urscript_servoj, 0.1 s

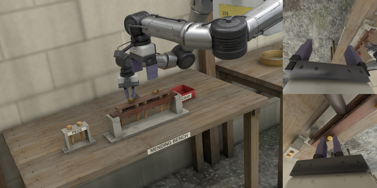R joints 4 23 3 102 24 -106 123, 418 -384 190, 0 1 -100, -86 51 0, 20. L joints 80 15 -81 90 81 -96 73, 527 -1 437, 0 0 -100, 0 -100 0, 94. Torso joints 580. Base. Camera 1082 1049 862, -41 -82 -39, -86 49 -13
servoj([0.0770, 0.4053, 0.0516, 1.7769, 0.4226, -1.8540, 2.1481]) # right
rq_move(200) # right
servoj([1.4008, 0.2610, -1.4162, 1.5640, 1.4056, -1.6782, 1.2812]) # left
rq_move(0) # left
set_torso([0.580])
set_base([0.000, 0.000, 0.0000])

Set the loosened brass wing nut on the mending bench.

servoj([0.0952, 0.2749, 0.1651, 1.7767, 0.2668, -1.9097, 2.5456]) # right
